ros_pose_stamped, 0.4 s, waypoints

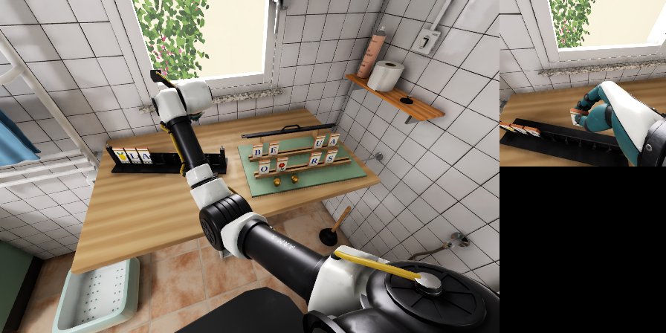R 715 -90 194, 33 47 -82, 82 -57 0, 2, tips 15 37 124, 24 53 126, 7 55 125, -11 43 56, -22 42 51. Base. Camera 91 -42 570, 62 -33 -72, -45 -89 2
pose: {position: {x: 0.7153, y: -0.0900, z: 0.1937}, orientation: {x: -0.843, y: -0.444, z: -0.268, w: 0.140}}
gripper: {position: 0.0022}
thumb: {thumb_x: 0.0155, thumb_y: 0.0367, thumb_z: 0.1243}
index: {index_x: 0.0243, index_y: 0.0531, index_z: 0.1261}
middle: {middle_x: 0.0067, middle_y: 0.0546, middle_z: 0.1253}
ring: {ring_x: -0.0105, ring_y: 0.0428, ring_z: 0.0555}
little: {little_x: -0.0222, little_y: 0.0422, little_z: 0.0507}
base: {forward: 0.0000, left: 0.0000, turn_left: 0.000}

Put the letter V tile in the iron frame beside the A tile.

pose: {position: {x: 0.7156, y: -0.0857, z: 0.1938}, orientation: {x: -0.844, y: -0.445, z: -0.267, w: 0.139}}
gripper: {position: 0.0000}
thumb: {thumb_x: 0.0182, thumb_y: 0.0517, thumb_z: 0.1193}
index: {index_x: 0.0220, index_y: 0.0445, index_z: 0.1230}
middle: {middle_x: 0.0060, middle_y: 0.0493, middle_z: 0.1222}
ring: {ring_x: -0.0108, ring_y: 0.0430, ring_z: 0.0552}
little: {little_x: -0.0218, little_y: 0.0422, little_z: 0.0507}
base: {forward: -0.0040, left: 0.0167, turn_left: 0.130}
